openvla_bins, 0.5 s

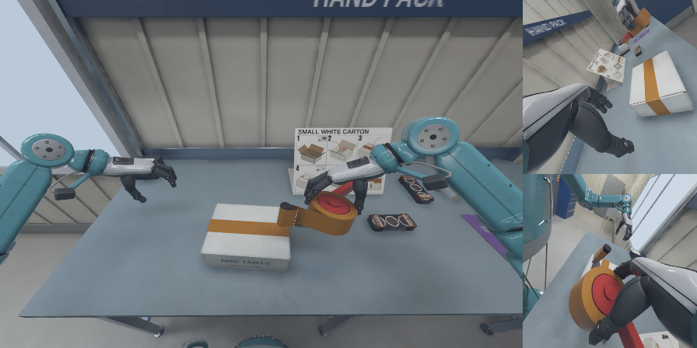R 173 78 423, -12 85 51, -95 -24 18, 96, tips 7 -12 122, 21 107 122, 4 104 124. L -304 46 512, 15 67 73, -85 46 -25, 73, tips 21 -2 124, 21 -90 125, 4 -90 125. Base. Head 0 42. Camera 620, 0 -74 -67

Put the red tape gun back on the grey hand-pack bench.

155 173 143 157 81 80 232 128 128 128 128 128 128 128 128 128 128 128 128 128 128 128 196 128 128 128 128 128 128 128 128 128 128 128 128 128 128
